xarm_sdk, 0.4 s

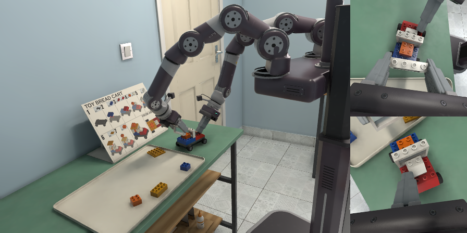R 410 227 73, 14 62 -77, 97 -23 0, 0. L 421 344 123, 8 -63 -78, -99 -12 -1, 63. Base. Camera -483 1069 611, 74 -58 -35, -64 -76 -9
right.set_servo_cartesian([409.6, 227.2, 73.3, -180.0, -39.8, 76.9])
right.set_gripper_position(0)
left.set_servo_cartesian([420.6, 343.6, 122.5, -179.5, -39.1, -83.2])
left.set_gripper_position(567)
base.move(0.0, 0.0, 0.0)

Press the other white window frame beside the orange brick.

right.set_servo_cartesian([409.2, 227.9, 71.3, -180.1, -39.6, 76.9])
left.set_servo_cartesian([431.4, 320.5, 111.5, -179.3, -39.6, -88.9])
left.set_gripper_position(477)
base.move(0.2, 0.0, 0.0)
